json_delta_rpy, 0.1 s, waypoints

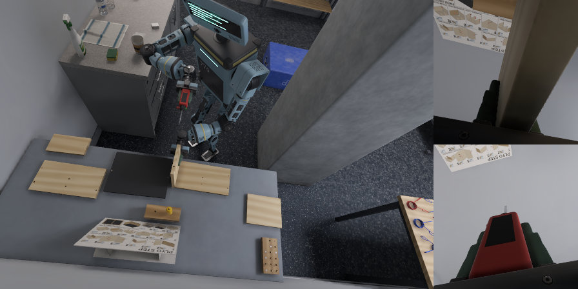R 400 151 1192, 70 72 0, -72 70 1, 42. L 557 311 887, 70 69 17, -70 71 0, 18. Base. Camera 824 739 2058, -41 -29 -87, -77 62 15

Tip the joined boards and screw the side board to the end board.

{"right": {"position": {"x": -0.6, "y": -0.2, "z": 0.2}, "rotation": {"roll": 0.2, "pitch": -0.1, "yaw": -0.5}, "grip": 0.29}, "left": {"position": {"x": -0.4, "y": -0.4, "z": -0.1}, "rotation": {"roll": -0.3, "pitch": -0.4, "yaw": -0.3}, "grip": 0.00}, "base": {"forward": 0.1, "left": 0.1, "turn_left": 0.0}}
